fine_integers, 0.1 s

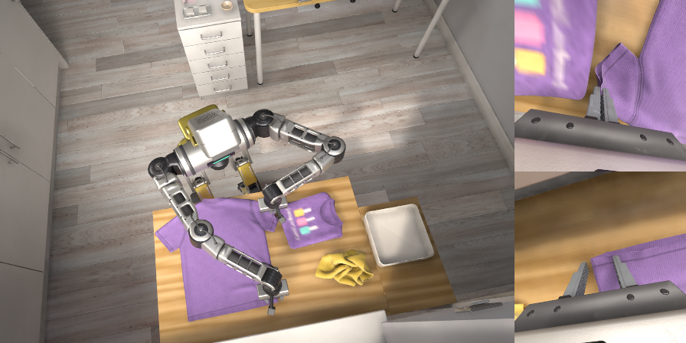R 642 -56 16, 23 -7 -97, -30 -95 0, 45. L 335 106 34, 0 0 -100, -30 -95 0, 3. Base. Camera 727 -108 1459, -37 15 -91, 46 88 -4
64154,-5632,1636,30526,-4675,3674,4506,33480,10633,3381,-31030,4742,-37,301,0,0,0

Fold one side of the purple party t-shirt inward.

64253,-5732,1136,30529,-4679,3675,4504,33487,10631,3376,-31030,4742,-37,585,-1,-1,3
